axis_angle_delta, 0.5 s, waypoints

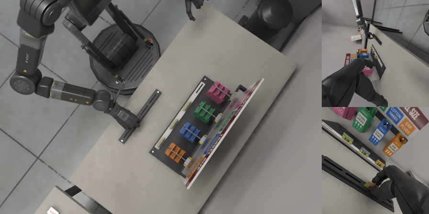R 418 -333 40, 24 0 -97, 97 2 24, 0, tips 15 38 124, 23 53 125, 6 53 125, -10 41 57, -22 41 52. L 357 242 202, 66 0 -75, 0 100 0, 96, tips 15 12 123, 24 -106 124, 7 -107 125, -10 -40 65, -21 -39 59. Base. Camera 572 -341 1302, -8 11 -99, 80 60 0

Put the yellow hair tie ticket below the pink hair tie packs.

right position: 2.0 4.4 2.8; rotation: -1.00 -0.04 -0.07 0.7; thumb: 0.1 1.3 -0.4; index: -0.1 -0.7 -0.2; middle: 0.0 -0.6 -0.3; ring: -0.1 0.2 -0.1; little: 0.0 0.1 -0.2
left position: 0.0 0.0 0.0; thumb: 0.0 -0.1 0.0; index: 0.0 0.0 0.0; middle: 0.0 0.0 -0.1; ring: 0.0 0.0 0.0; little: 0.0 0.0 0.0
base: 0.0 0.0 0.0
